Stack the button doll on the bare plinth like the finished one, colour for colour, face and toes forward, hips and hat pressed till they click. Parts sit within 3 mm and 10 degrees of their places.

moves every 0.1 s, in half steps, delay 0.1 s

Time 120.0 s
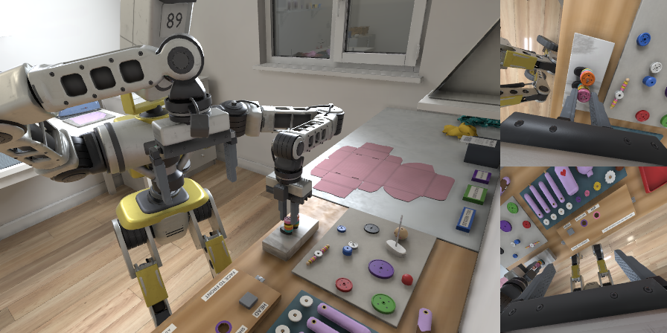C527 R477570366500600500416500446110e406528358 L520631423500600500578500437023e557582484

L500504500
hold
hold
L500500500500500500510
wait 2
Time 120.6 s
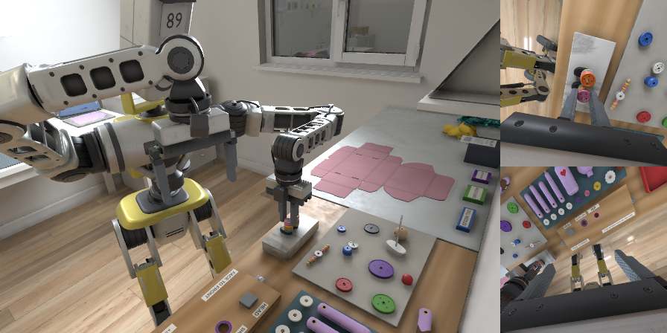C527 R477570366500600500416500446110e406528358 L520632423500600500578500437033e557583484

hold
L500490500
L500472500
L515458500497494503500
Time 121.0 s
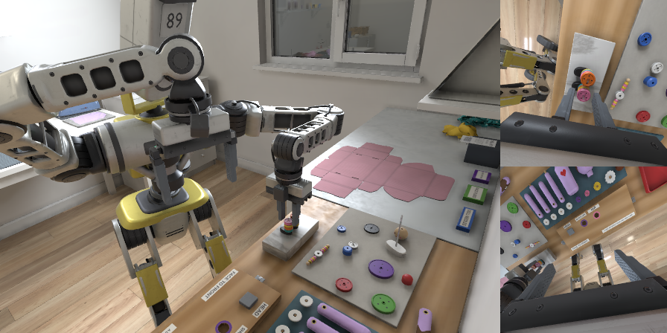C527 R477570366500600500416500446110e406528358 L520630423500600500578500437033e557582484

L543452504493480505500
L571462506490468506508
L588480505484460509500
L598496504482452509500
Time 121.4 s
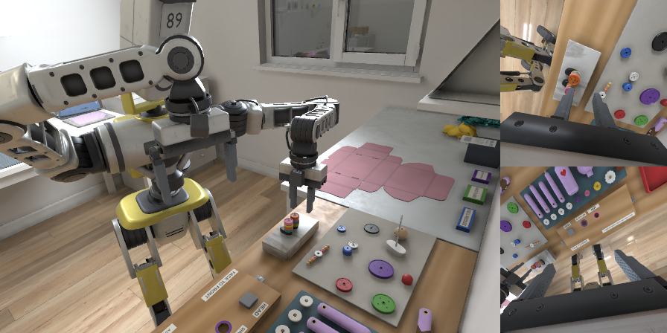C527 R477570366500600500416500446110e406528358 L531621424497600494587500451041e556578492

L601506500480448508500
L602514496478446504500
L600518492477444503500
L600522486477444501500
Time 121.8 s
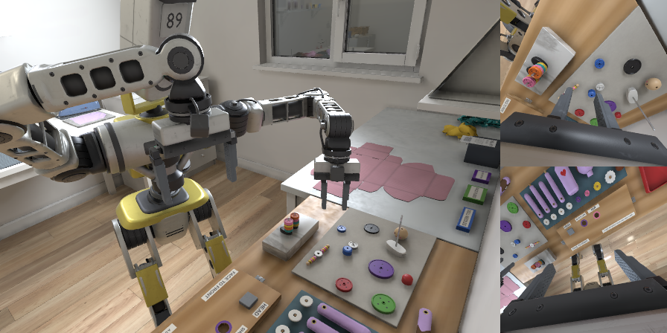C527 R477570366500600500416500446110e406528358 L553623423497597477599500489041e551575507

L599528479478446498500
L597534472479450496500
L590538462481456495500
L578542452487466494500
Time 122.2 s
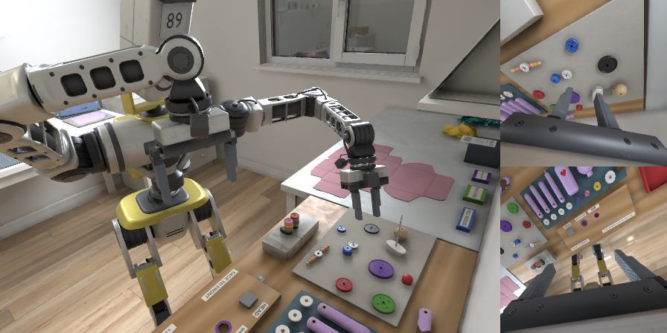C527 R477570366500600500416500446110e406528358 L576630418512591461595501531041e550576508

L564542444492482497500
L546536447497494497500
L527526459
L511516474e508504473
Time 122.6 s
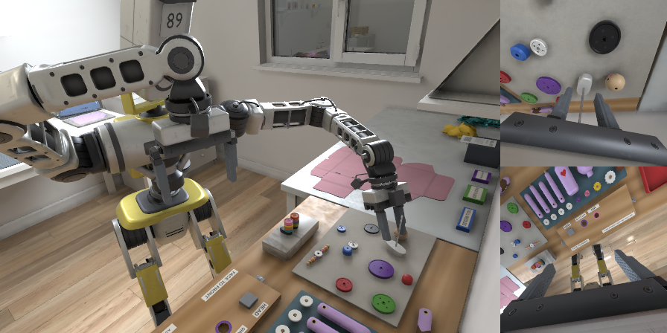C527 R477570366500600500416500446110e406528358 L587637408517590460592500539041e553580500

L504506488e505496485
L500500496500500500500e500502496
Le500500500
hold
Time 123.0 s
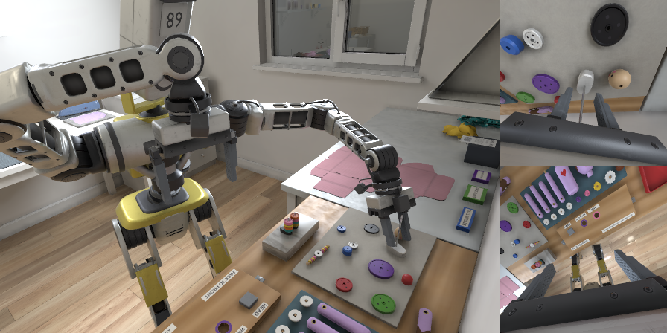C527 R477570366500600500416500446110e406528358 L588639406517590460592500539041e555581496

hold
hold
L500514500500498500500
L499530498
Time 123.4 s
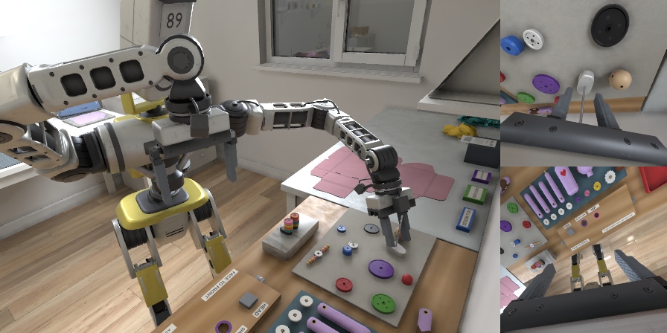C527 R477570366500600500416500446110e406528358 L588639406517590460592500539041e555581496

L497532499
L498522501
L501510502
hold
